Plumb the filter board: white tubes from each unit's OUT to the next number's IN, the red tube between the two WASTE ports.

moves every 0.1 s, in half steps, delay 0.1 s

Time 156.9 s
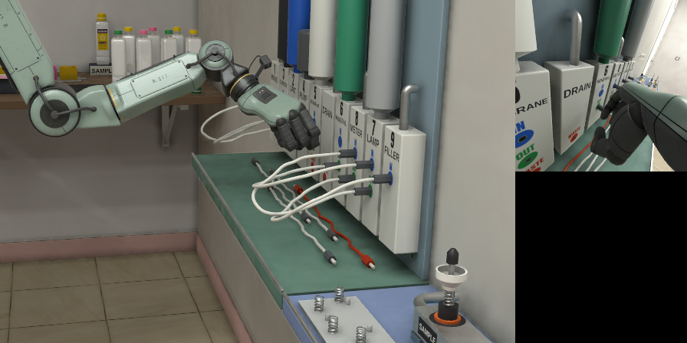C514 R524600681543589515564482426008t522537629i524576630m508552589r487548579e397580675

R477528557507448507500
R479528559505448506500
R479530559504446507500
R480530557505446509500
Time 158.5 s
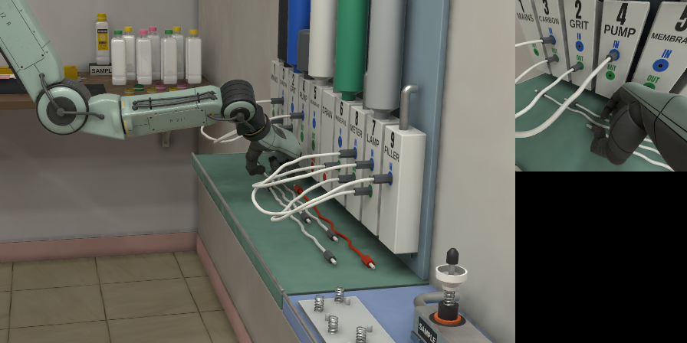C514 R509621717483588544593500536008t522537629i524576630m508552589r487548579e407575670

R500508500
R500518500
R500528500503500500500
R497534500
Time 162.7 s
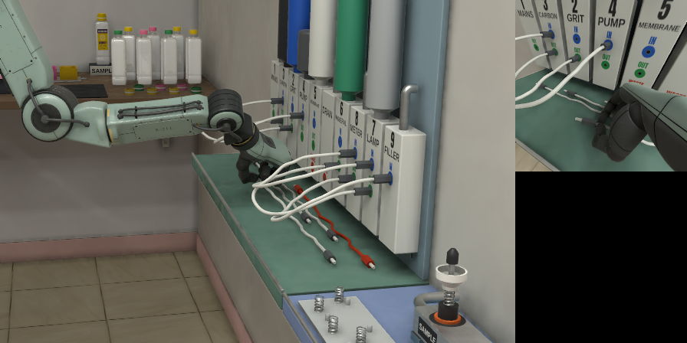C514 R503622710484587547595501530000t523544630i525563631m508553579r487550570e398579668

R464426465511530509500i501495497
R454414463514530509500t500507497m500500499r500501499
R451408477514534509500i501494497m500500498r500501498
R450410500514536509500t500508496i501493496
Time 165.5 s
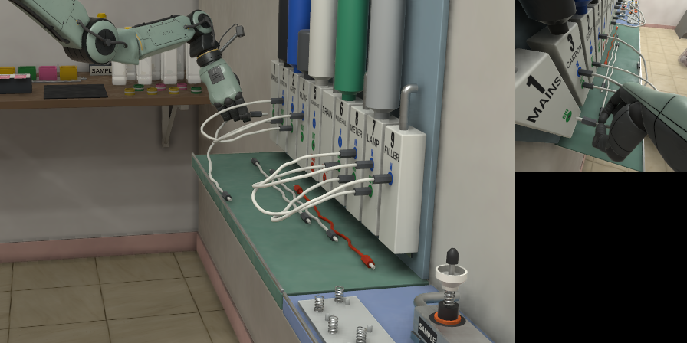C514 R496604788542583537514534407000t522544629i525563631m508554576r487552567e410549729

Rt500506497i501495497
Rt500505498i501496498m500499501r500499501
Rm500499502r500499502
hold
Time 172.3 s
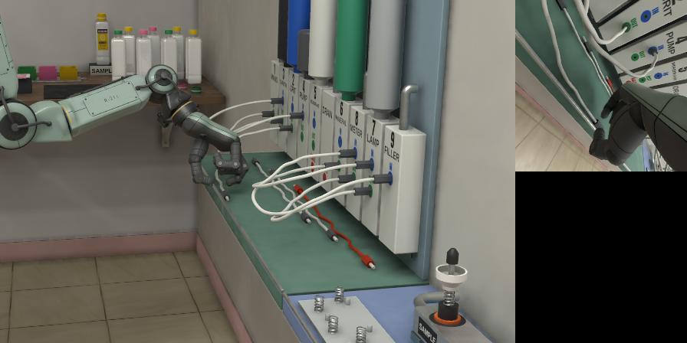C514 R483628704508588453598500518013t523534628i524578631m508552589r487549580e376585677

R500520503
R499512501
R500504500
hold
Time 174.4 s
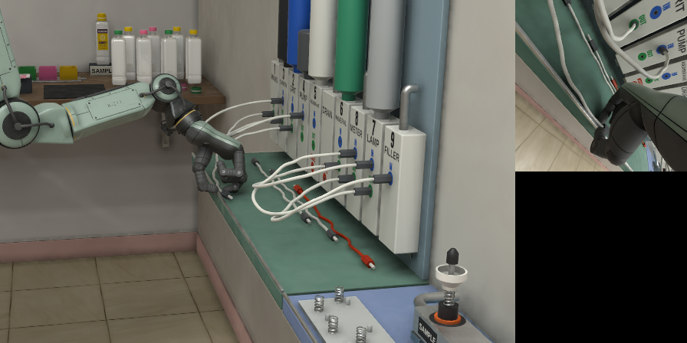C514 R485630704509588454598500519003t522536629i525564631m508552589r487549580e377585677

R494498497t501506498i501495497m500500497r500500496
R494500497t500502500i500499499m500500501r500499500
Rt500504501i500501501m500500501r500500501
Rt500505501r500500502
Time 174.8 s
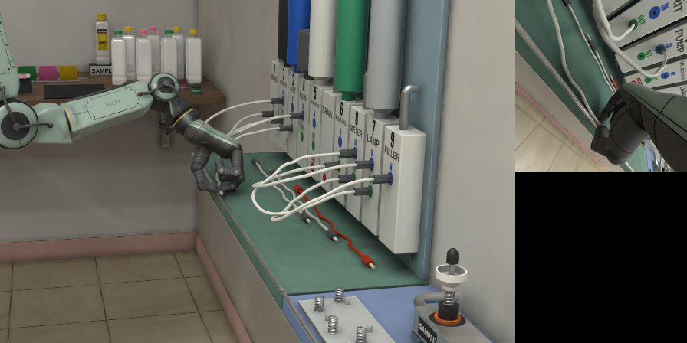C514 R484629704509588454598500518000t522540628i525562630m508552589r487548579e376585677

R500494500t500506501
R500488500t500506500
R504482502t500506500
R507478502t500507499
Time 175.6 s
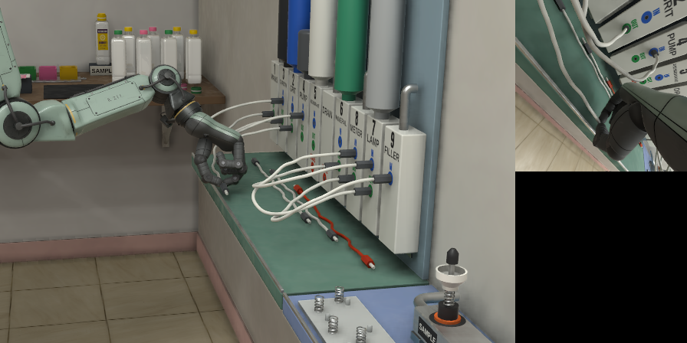C514 R484625704509588454598500519000t522545630i525564631m508552588r487549578e378585677

Ri502491495m500500496r500500497
Rm500500496r500500497
R500494500500498500500t501509495m500500496r500500497
R499484499500492500500m500500496r500501497
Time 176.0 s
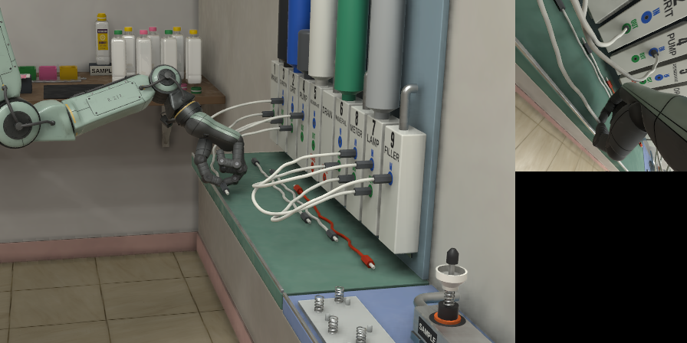C514 R484625704509588454598500519000t522545630i526564631m508552582r487549573e377585677

R495464494500478497500m500500496r500501497
R489440491499464496500m500500497r500501497
R483422491497454494500m500501497r500501497
R483410497497450494500
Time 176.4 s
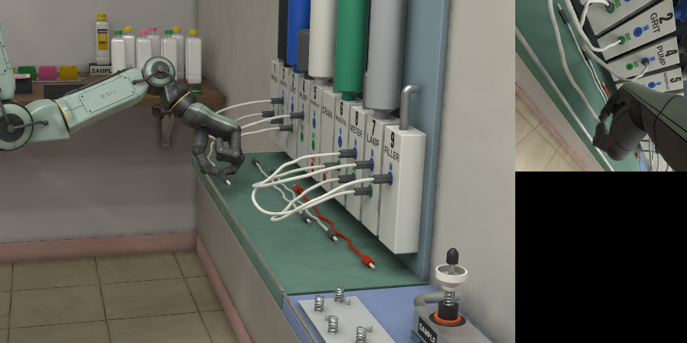C514 R483615703520587456592498538000t522545630i526564631m508553578r487550570e371586673

R490408512496448496500r500501498
R496412528493448496500r500501499
R507422545493448496500
R517434558494448497500
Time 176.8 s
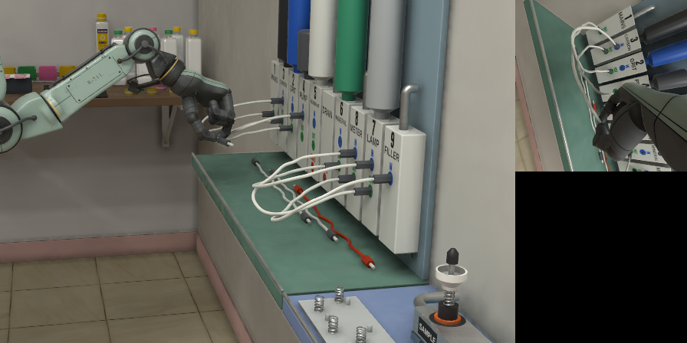C514 R482595707540584464570497571000t522545630i526564631m508554576r487551567e373586673

R526450569493448498500
R535464575492448500500
R543480578493448501500
R549494578493448501500
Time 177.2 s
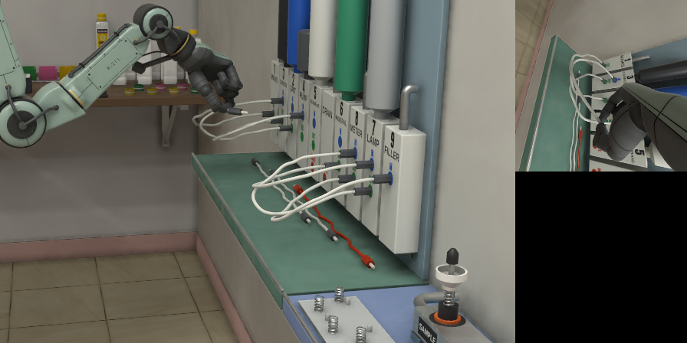C514 R490585725554582480533502595000t522545630i526564631m508554576r487551567e388582679

R553510576493448501500
R556522577494448503500
R555526564496450504500
R550522547497456503500
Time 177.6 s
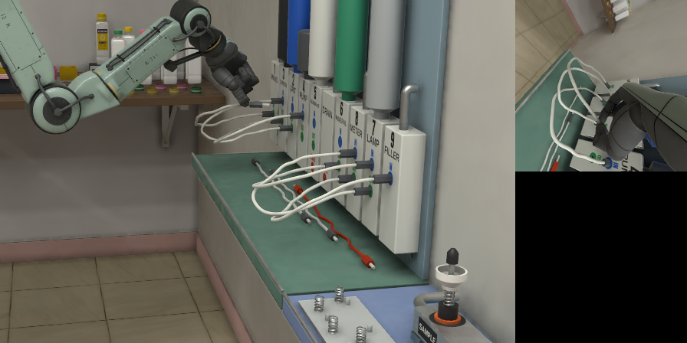C514 R502588742558582497495508600000t522545630i526564631m508554576r487551567e404575685

R537514528499470501500
R522506512499486501500
R511500503
R503500500501498501500
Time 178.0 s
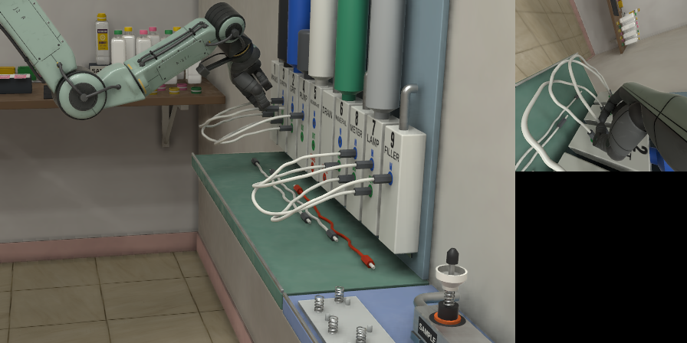C514 R508590746557582504480509598000t522545630i526564631m508554576r487551567e411571687

hold
hold
R504500502500504497500
R508500503500508494500
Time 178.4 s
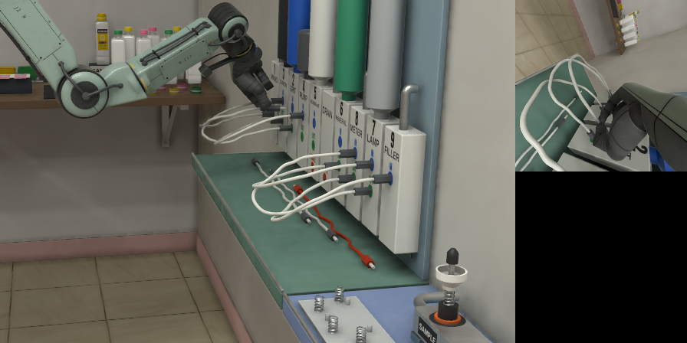C514 R508590746557582504480508598000t522545630i526564631m508554576r487551567e411571686

R513500505502510493500
R515498505502512493500
R518500505
R518500505
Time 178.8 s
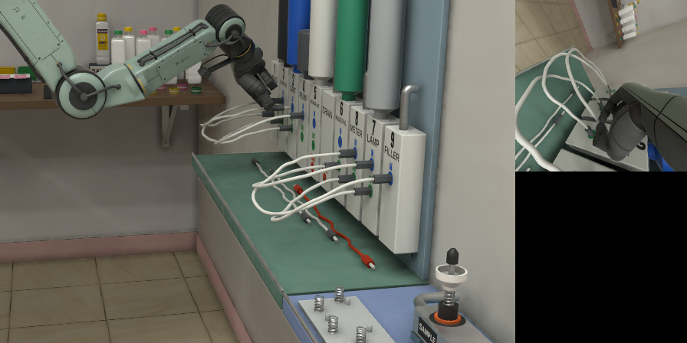C514 R512590747561579500488509599000t522545630i526564631m508554576r487551567e411571687

R523500503
R525498504
R530498505
R531500507
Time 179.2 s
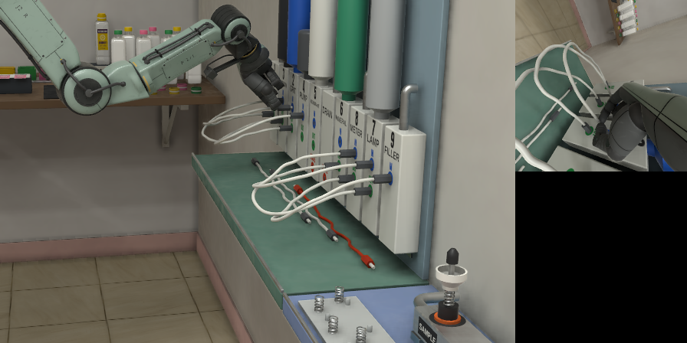C514 R515590748561580500488509599000t523545629i526564631m508554576r487551567e414569688

R532500505
R530498505
hold
hold
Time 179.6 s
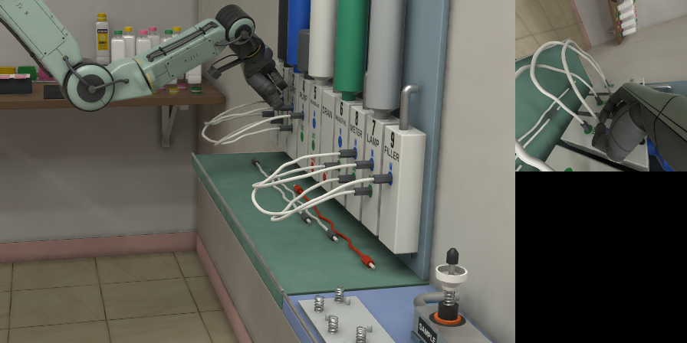C514 R516590748560580500488509599000t523544628i526563630m508554576r487551567e415568689

R513498502t500510497
R499498499t500506498i500497498m500500503r500499503
R499498499t499499499i498506500m500498508r500497507
Rt499494500i498511500m500498510r500498510
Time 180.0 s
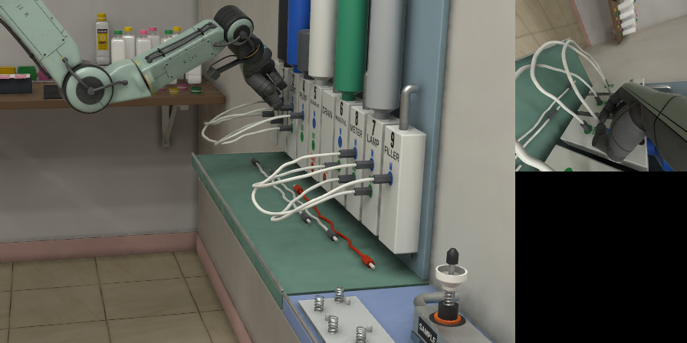C514 R516590748561579500488508599000t523544628i525565630m508553580r487550571e414569688

Rt499493501i498511501m500500506r500498508
Rt500493501i499509501m500500503r500500505
Rt500497500i500503500m500500503
Rm500500503
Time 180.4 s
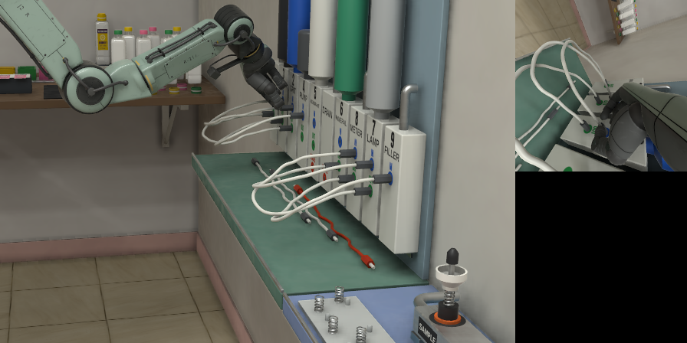C514 R516590748561579500488509599008t522537629i524576631m508552586r487548579e414569688

R499498499t500498500i500502500m500501503
R497496500t500494500i499505500
R497494500t500491500i499508500
R499492501t500490500i499510500
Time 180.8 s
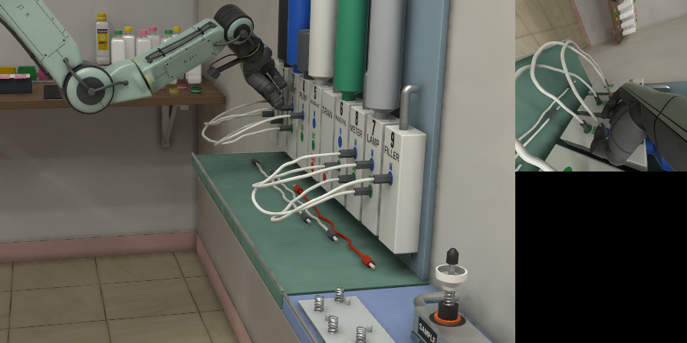C514 R516589747561579500488509599017t522531629i523582631m508553590r487548579e414569688

R497486500t499490503i498510503
R494478500501500501500t496490509i498508507
R493476496t496490514i497510513
R495476486503498500500t498491514i498510515
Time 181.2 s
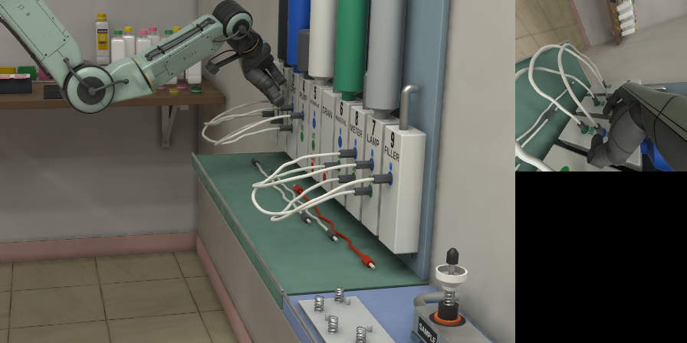C514 R515585747560580501488508599037t519518638i520595640m508553590r487548579e414568688

R495476472506496500500t502491510i500506510
R494480456508496500500t503489505i501507504
R496486446510494499500t503489502i500511501
R496498446508494500500t502489501i500513501
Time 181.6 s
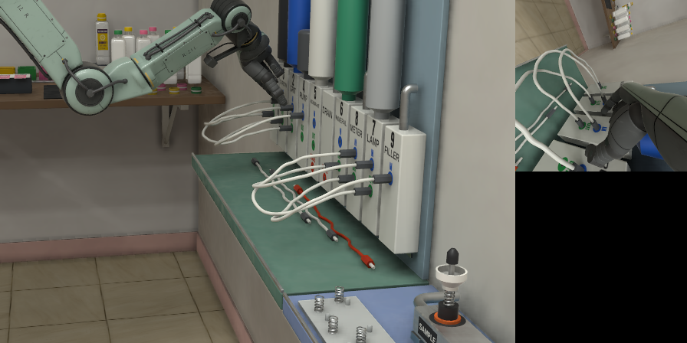C514 R514581740561579506485503599054t521506648i520605650m508553590r487548579e414570683

R499508446507494502500t502488500i500512500
R499518446506492500500t497489500i500509500
R500530448504492502500t497490498i500508498
R501538455501494501500t498495499
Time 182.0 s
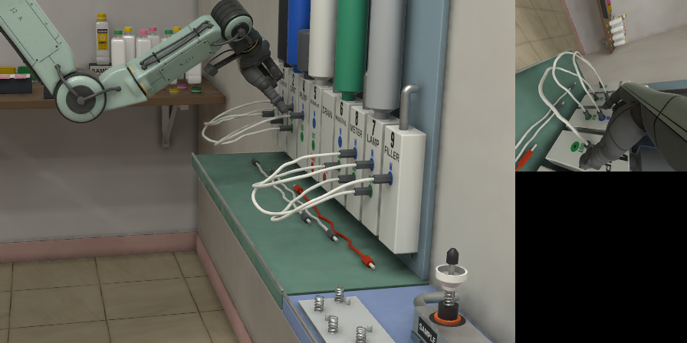C514 R513584727560579515479497598079t520489648i519622649m508553590r487548579e412572676

R503542459501496501500i500503499
R502548462501496501500
R505550465500496503500
R507546463
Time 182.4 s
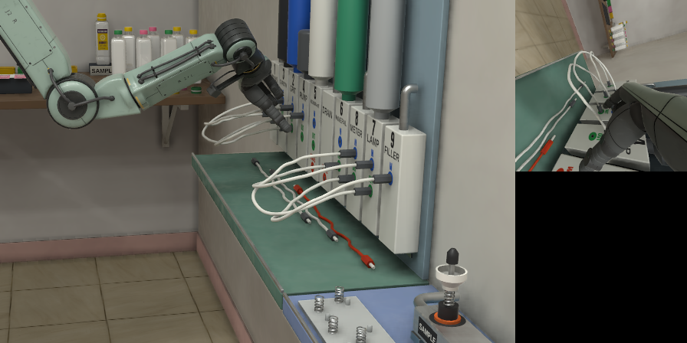C514 R514593720559579517476496597081t520487648i520623649m508553590r487548579e410573672

R510544461498498504500
R510544461
R512544461497500503500
R512546461496502504500m500499499
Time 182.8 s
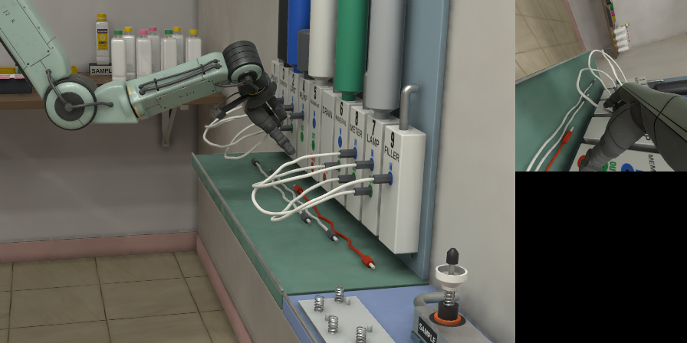C514 R516604710556581518475496597082t520487648i519624649m508553590r487548579e411573669

R517544459496502504500
R517544462497502506500
R515542466497504506500
R514542468497504506500
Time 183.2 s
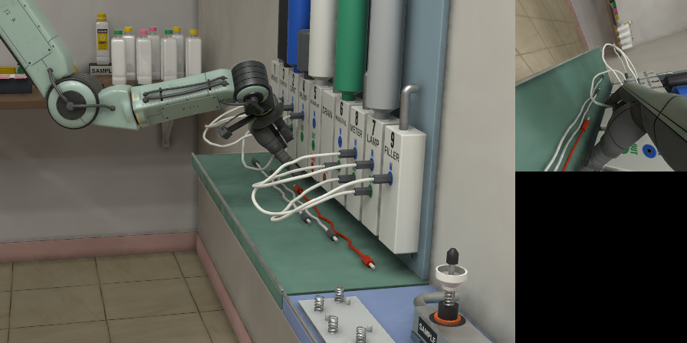C514 R519614702553583515477497597082t520487648i519625648m508552589r487548579e414571666

R512542472
R512536481497502503500
R506530489i501500500
R503528494
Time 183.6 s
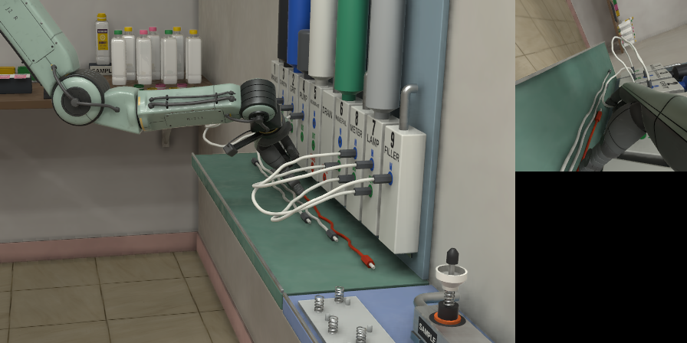C514 R521621698551585514478497598083t520487648i518628647m508552589r487548579e417569665

R502526496i503497501
R499524496i503496502
R499522496
R499520496i505494503
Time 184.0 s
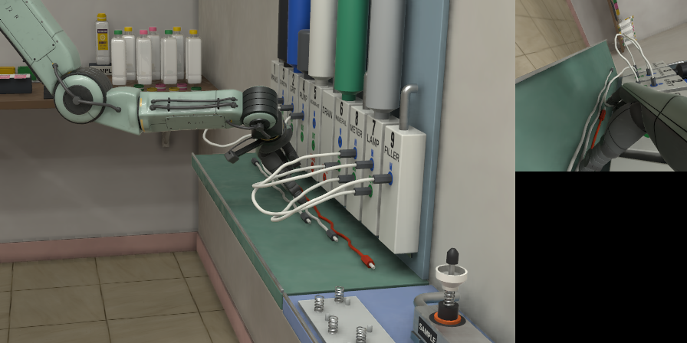C514 R521624698551585514478497598085t520487648i517630646m508552589r487548579e418569664

R499518496i505491504
R496518493496498501500i505489504
R485518487496498504500i505488505
R471516481494500505500i506488505
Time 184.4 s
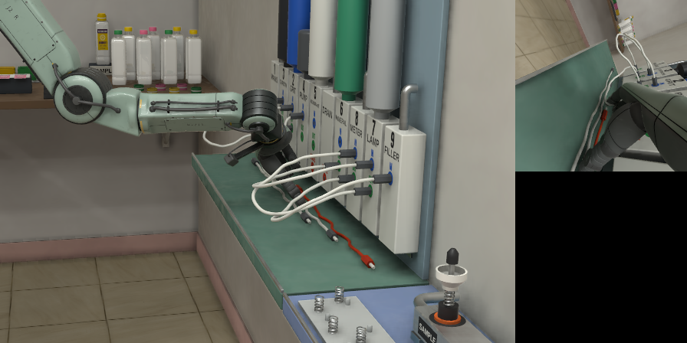C514 R520625697550585515478496597085t520487648i518630646m508552589r487548579e417569664

R455516476493500507500i506487505
R444518467493498510500i507484506
R437520463493498510500i507483506
R433524461491496511500i509480508
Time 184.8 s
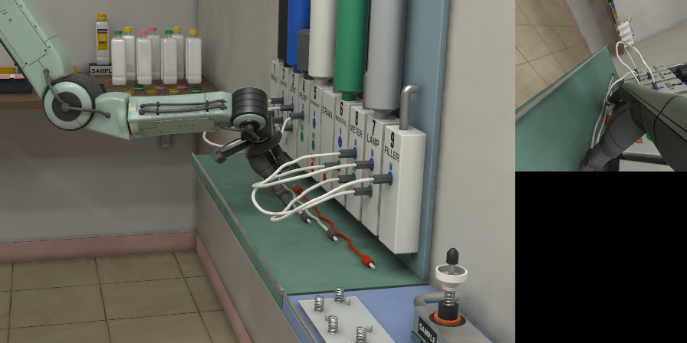C514 R510623693545588514480495598087t520487648i514634644m508552589r487548579e410574663

R430528458490496510500i511477509
R425530455488494511500i512472511
R425532455487490510500i513468512
R431530456486488508500i514464513
